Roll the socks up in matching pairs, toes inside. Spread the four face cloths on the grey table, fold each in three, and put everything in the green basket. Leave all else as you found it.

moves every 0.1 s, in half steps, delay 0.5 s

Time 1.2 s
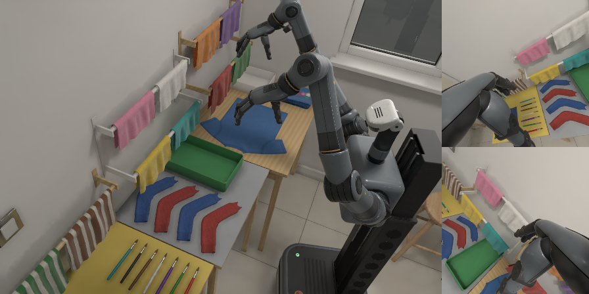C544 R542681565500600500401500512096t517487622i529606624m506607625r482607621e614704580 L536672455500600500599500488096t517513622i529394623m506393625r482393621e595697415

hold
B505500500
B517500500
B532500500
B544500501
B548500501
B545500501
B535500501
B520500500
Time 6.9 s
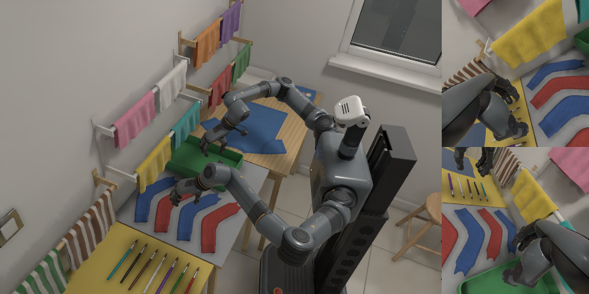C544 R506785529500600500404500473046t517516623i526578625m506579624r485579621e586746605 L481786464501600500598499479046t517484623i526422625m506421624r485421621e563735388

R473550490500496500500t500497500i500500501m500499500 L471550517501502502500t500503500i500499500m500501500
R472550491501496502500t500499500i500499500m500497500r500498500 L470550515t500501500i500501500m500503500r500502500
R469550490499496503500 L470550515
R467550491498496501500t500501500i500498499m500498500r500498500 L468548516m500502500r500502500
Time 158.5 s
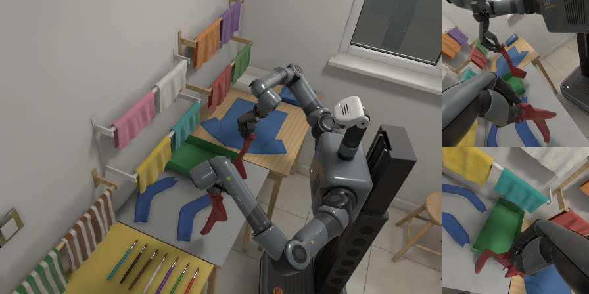C544 R542761536514598489424518562000t516544621i524556625m506556624r487551621e594727604 L509762456500600500468500405000t519453620i525439626m506445624r487449621e563746385

hold
hold
hold
hold
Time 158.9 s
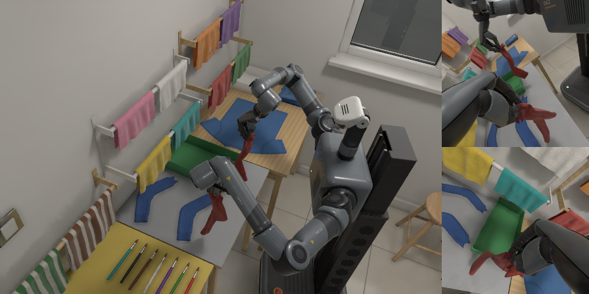C544 R542761536514598489424518562000t516544621i524556625m506556624r487551621e594727604 L509762456500600500468500405000t519453620i525439626m506445624r487449621e563746385

hold
hold
hold
hold
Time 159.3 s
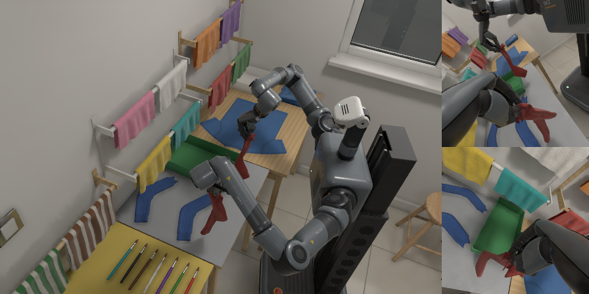C544 R542761536514598489424518562000t516544621i524556625m506556624r487551621e594727604 L509762456500600500468500405000t519453620i525439626m506445624r487449621e563746385

L499502503499514505500
L500502507498526508500
L499502510497530506500
L496504509497530506500
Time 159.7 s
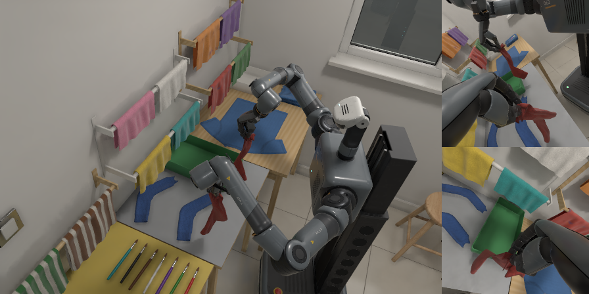C544 R542761536514598489424518562000t516544621i524556625m506556624r487551621e594727604 L509762456500600500468500405000t519453620i525439626m506445624r487449621e563746385

L497506506497530506500
L499504505497530506500
L498502508497530506500e486496520
L499504510497530506500
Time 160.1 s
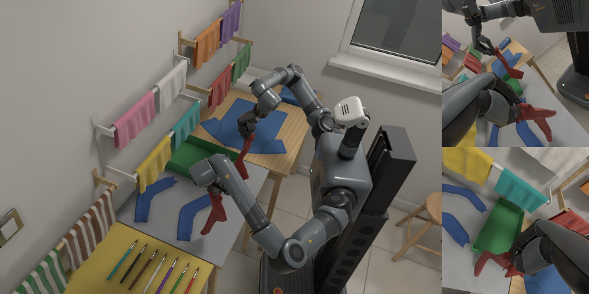C544 R542761536514598489424518562000t516544621i524556625m506556624r487551621e594727604 L508762457495600499454497411000t519453620i525439626m506445624r487449621e560747388

L498504508495530507500
L498504508497530506500e489490518
L499504505498530508500e496480509
L499502505498530508500e495476512
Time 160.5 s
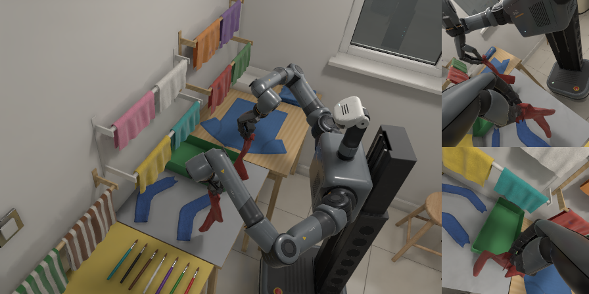C544 R542761536514598489424518562000t516544621i524556625m506556624r487551621e594727604 L507763459489599498433491426000t519453620i525439626m506445624r487449621e556747393

L500502507497528506500e497478511
L498504508497528506500e497480511
L498504508497530506500e496474514
L499504505497530506500e496478514
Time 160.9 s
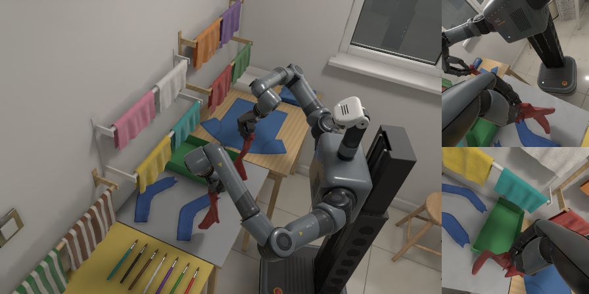C544 R542761536514598489424518562000t516544621i524556625m506556624r487551621e594727604 L507764460484599499420486442000t519453620i525439626m506445624r487449621e554745397

L499502505496530509500e501478509
L498504508496530509500e498476513
L498504508497528506500e500478512
L499502505497528506500e502480508
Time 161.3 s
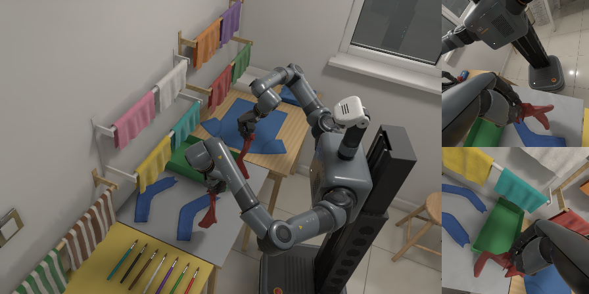C544 R542761536514598489424518562000t516544621i524556625m506556624r487551621e594727604 L506765462479598501410481462000t519453620i525439626m506445624r487449621e553740399

L499502505497530506500e502478508
L497504506497530506500e503478510
L497504506498530508500e503476510
L500504507498530508500e504478507
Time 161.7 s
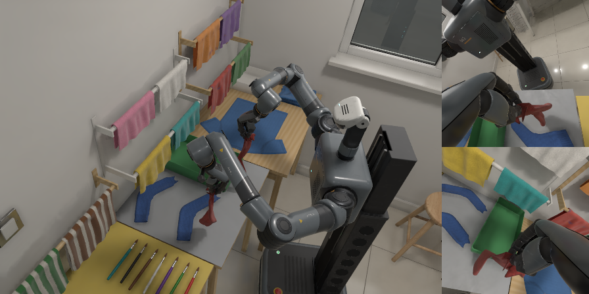C544 R542761536514598489424518562000t516544621i524556625m506556624r487551621e594727604 L505766464474596504404474486000t519453620i525438626m506445624r487449621e552735402

L499502505497530506500e504478507
L497502506497530506500e505478509
L497504506497528506500e505480509
L499504505497528506500
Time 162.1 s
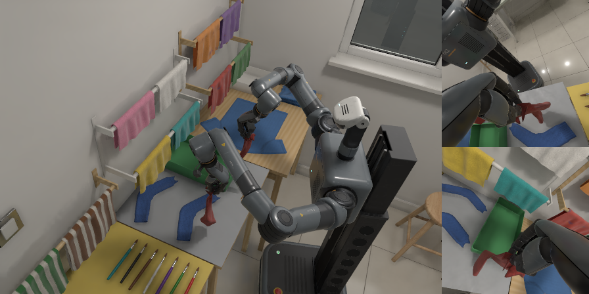C544 R542761536514598489424518562000t516544621i524556625m506556624r487551621e594727604 L505766465470595509405469509000t519453620i525438626m506445624r487449621e553730404

L499504505498530508500
L497504506498528508500
L498502504498516504500
L501500502498506501500t502478488
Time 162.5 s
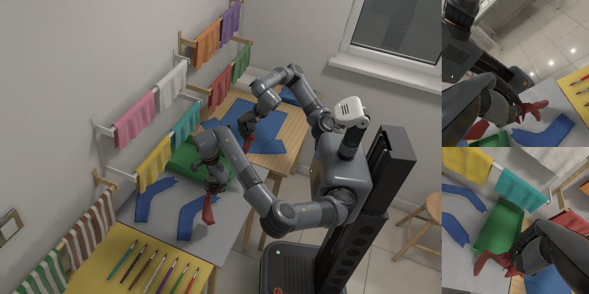C544 R542761536514598489424518562000t516544621i524556625m506556624r487551621e594727604 L504767467468594514411465530000t519453620i525438626m506445624r487449621e554726406

hold
hold
hold
hold
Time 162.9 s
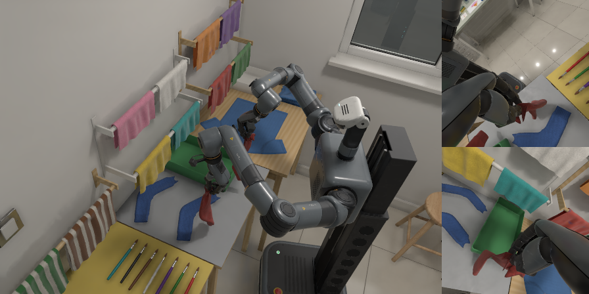C544 R542761536514598489424518562000t516544621i524556625m506556624r487551621e594727604 L503768468467593518419462545000t519453620i525438626m506445624r487449621e554726406

hold
hold
hold
hold
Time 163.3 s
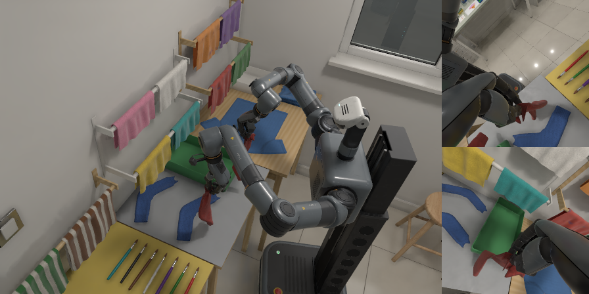C544 R542761536514598489424518562000t516544621i524556625m506556624r487551621e594727604 L504768468467593518419462545000t519453620i525438626m506445624r487449621e554726406

hold
hold
hold
hold
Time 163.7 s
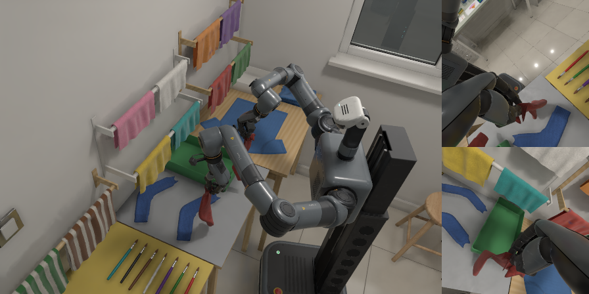C544 R542761536514598489424518562000t516544621i524556625m506556624r487551621e594727604 L503768468467593518419462545000t519453620i525438626m506445624r487449621e554726406

hold
hold
hold
hold
hold
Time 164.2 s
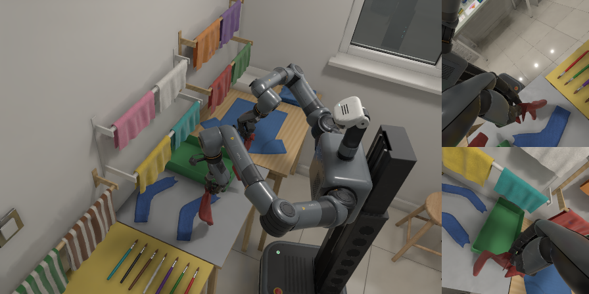C544 R542761536514598489424518562000t516544621i524556625m506556624r487551621e594727604 L503768468467593518419462545000t519453620i525438626m506445624r487449621e554726406

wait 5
L484500480
L467500459e504500491
L464500454
L470498460
L477498469
L483500478
L488500484
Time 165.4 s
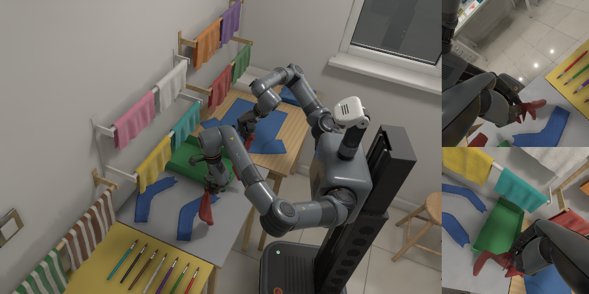C544 R542761536514598489424518562000t516544621i524556625m506556624r487551621e594727604 L500768464467593518419462545000t519453620i525438626m506445624r487449621e554726405

L494500490
L501506497
L506512503
L513518506
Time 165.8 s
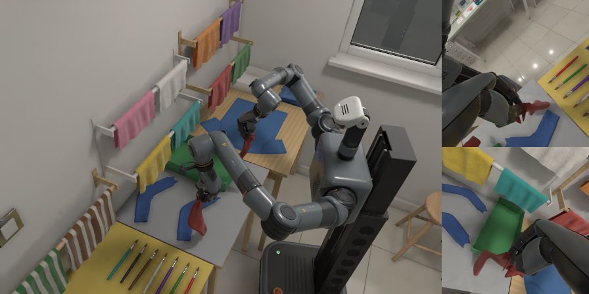C544 R542761536514598489424518562000t516544621i524556625m506556624r487551621e594727604 L495768457467593518419462545000t519453620i525438626m506445624r487449621e554727404

L517524509
L520524511500496500500
L524520514499490498500
L531518517501488497500
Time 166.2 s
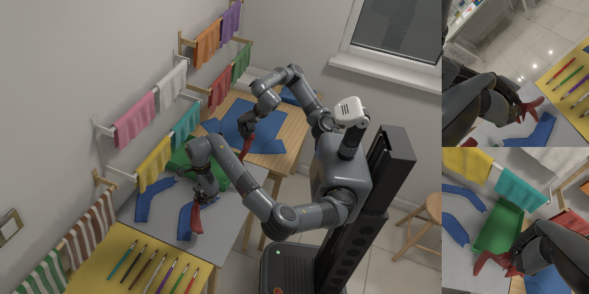C544 R542761536514598489424518562000t516544621i524556625m506556624r487551621e594727604 L494769455467593518419462545000t519453620i525438626m506445624r487449621e554728403

L534518519501490497500e506496494
L535518521499490498500
L535518521498488497500
L534520522500488496500
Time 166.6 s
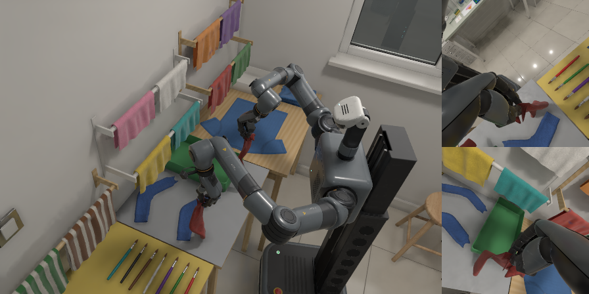C544 R542761536514598489424518562000t516544621i524556625m506556624r487551621e594727604 L499774458466593516417463542000t519453620i525438626m506445624r487449621e555729401

L530522520501488497500
L528522516500482496500
L528520516499476494500
L526522517500474493500
